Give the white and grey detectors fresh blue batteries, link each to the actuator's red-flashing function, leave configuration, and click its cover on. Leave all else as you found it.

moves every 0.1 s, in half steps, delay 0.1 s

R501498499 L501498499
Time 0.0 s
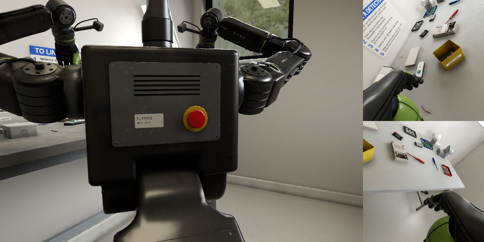C507 R514488499500600500473500596096t515488623i521606624m504606625r487607622l472604602e588473460 L409490466500600500527500404096t515512623i521394624m504394625r487393622l472396602e361473397

R501494499 L501494499
R500486497e500488500 L500486497e500490500
R499476499e500476500 L499476499e499478499
R499466499e500466500 L499466499e499466499
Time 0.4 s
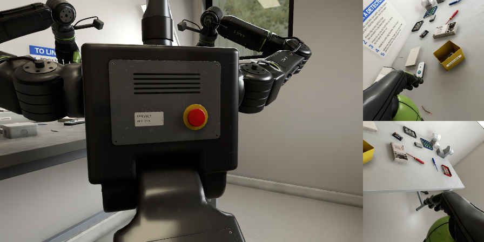C507 R514486499500600499473501596096t515488623i521606624m504606625r487607622l472604602e587472460 L409488466500600500527500404096t515512623i521394624m504394625r487393622l472396602e361472397

R500458497e500460500 L500458497e500460500
R501448499e499456501 L501448499e501454501
R501446499e497454500 L501448499e501454501
R500454497e500458500 L501454499e500458500
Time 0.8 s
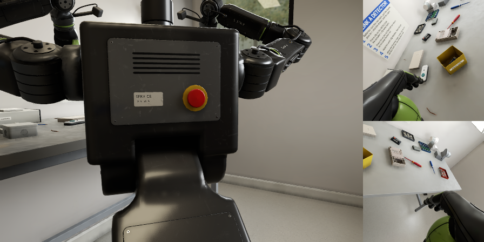C507 R514476499500600500473501596096t515488623i521606624m504606625r487607622l472604602e587464460 L409478466500600500527500404096t515512623i521394624m504394625r487393622l472396602e361463397

R500458497e500460500 L500458497e500460500
R500460500e500460500 L500458497e500460500
R500458500e500460500 L500458497e500460500
R500458497e500460500 L501458499e500460500
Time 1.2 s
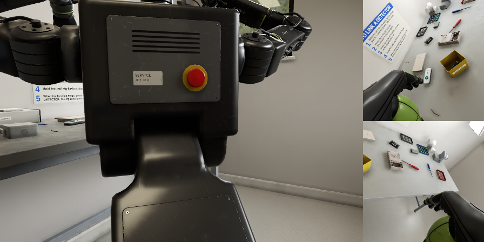C507 R514466499500600499473501596096t515488623i521606624m504606625r487607622l472604602e587452460 L409467466500600500527500404096t515512623i521394624m504394625r487393622l472396602e362452397

R502458496e500462500 L501458499e500460500
R500460497e501462499 L500460497e500462500
R501464499e501464499 L500464497e499464499
R501462499e500464500 L500462497e500464500
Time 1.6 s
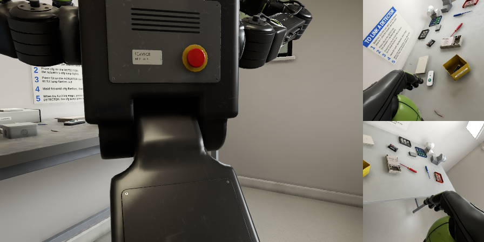C507 R514458499500600499473501596096t515488623i521606624m504606625r487607622l472604602e587445460 L409460466500600500527500404096t515512623i521394624m504394625r487393622l472396602e362445397

R500462497e500464500 L500462497e500464500
R500460497e500462500 L501462499e500462500
R500460497e500462500 L501460499e500462500
R500462497e500464500 L500460497e500464500
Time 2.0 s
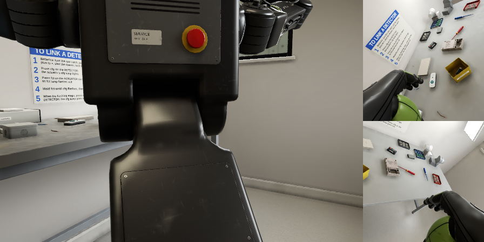C507 R514449499500600500473501596096t515488623i521606624m504606625r487607622l472604602e587435460 L409451466500600500527500404096t515512623i521394624m504394625r487393622l472396602e362435397

R500464497e500466500 L500464497e500466500
R500464497e501466501 L500464497e500466500
R501464499e501464501 L500464497e499464501
R501470499e504464499 L500470497e496464498
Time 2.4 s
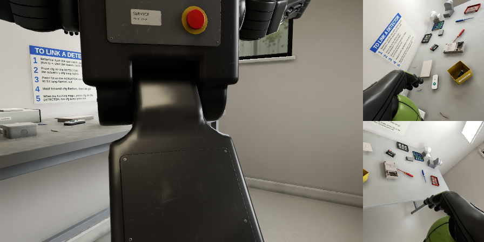C507 R514441499500600500473501596096t515488623i521606624m504606625r487607622l472604602e587427460 L409443466500600500527500404096t515512623i521394624m504394625r487393622l472396602e361427397

R500480497e504476499 L501480499e499476499
R502490496
hold
hold
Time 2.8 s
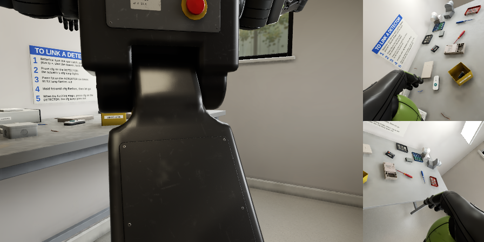C507 R514439499500600499473501596096t515488623i521606624m504606625r487607622l472604602e588424460 L409441466500600500527500404096t515512623i521394624m504394625r487393622l472396602e361424397

R500496497
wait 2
Rt518509502i501507497m500503500r500501500
Rt548539497i502520490m500516497r499508497l499502499
Rt559569479i504529482m500529491r498521491l496506496
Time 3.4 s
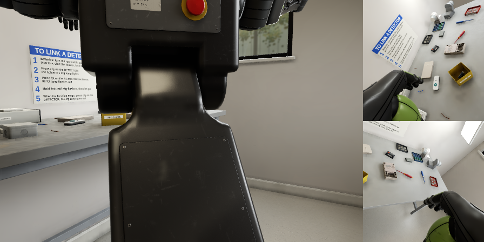C507 R514439499500600499473501596096t526493625i522609623m504608625r487608622l472604602e588424460 L409441466500600500527500404096t515512623i521394624m504394625r487393622l472396602e361424397

Rt536587459i505531476m500537482r497525486l492512490
Rt498578456i504519482m501529481r496526482l491514488
Rt481549471l492513487
Rt484521487i500501498m500506494r499506495l496505494
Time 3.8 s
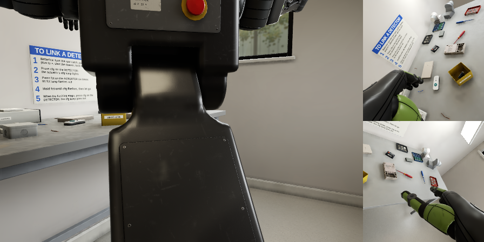C507 R514439499500600499473501596040t572590582i527641601m504649606r484638604l464617593e588424460 L409441466500600500527500404096t515512623i521394624m504394625r487393622l472396602e361424397

Rt491505499i500498502m500493506r500498502l498502497
Rt493495509i501489510m500447524r501476515l500492506
Rt488487515i502479515m501400502r504423512l506457515
Rt481481515i503481513m501404458r507402472l514425492
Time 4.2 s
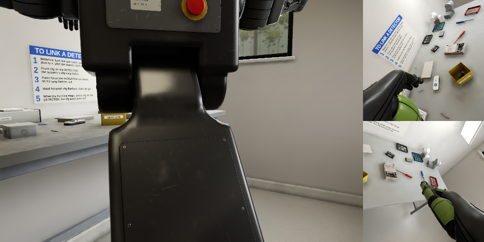C507 R514439499500600499473501596012t556598582i527631610m505618624r484625613l462613596e588424460 L409441466500600500527500404096t515512623i521394624m504394625r487393622l472396602e361424397

Rt478484509i502487507m500445442r506429440l515431459
Rt485490505r503475447l517468452
Rt493496500i500499500l505495471
Rt499497501i500501499m500500493l499500489
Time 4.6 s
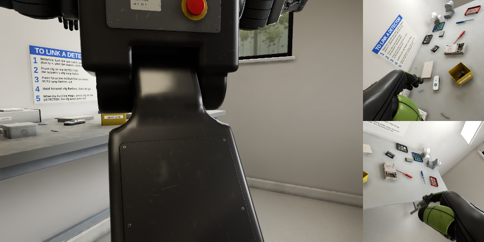C507 R514439499500600499473501596000t533580595i529610622m506540570r490537562l479537561e588424460 L409441466500600500527500404096t515512623i521394624m504394625r487393622l472396602e361424397

Ri500502499m500501495r500500498l499501497 L497500497500498500500
Rt500499500l500501498 L479512504500490500500
Rt500499500i501503498 L456528512499480501500
L430546520497468503500
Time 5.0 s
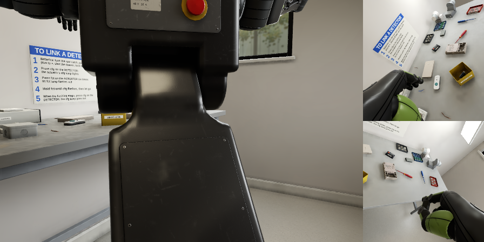C507 R514439499500600500473501596000t533578595i528608623m506540564r490537559l478538555e588424460 L406443467500600500532500405096t515512623i521394624m504394625r487393622l472396602e360426396

L413558525498458504500
Ri500503498 L403564526498452504500
L402564528497452506500e496520504
L400564529494452508500e500512511
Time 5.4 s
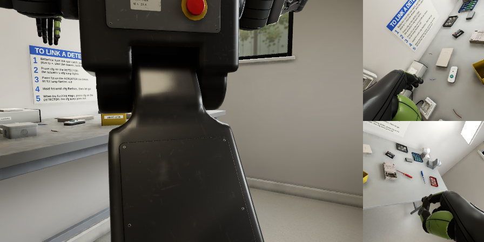C507 R514439499500600499473501596000t533578595i529607624m506540564r490537559l478538555e588424460 L389454473498600498557499418096t515512623i521394624m504394625r487393622l472396602e359431395

L402564530491452508500
L402564530490452507500
L402564530489452508500
L405562531487454510500
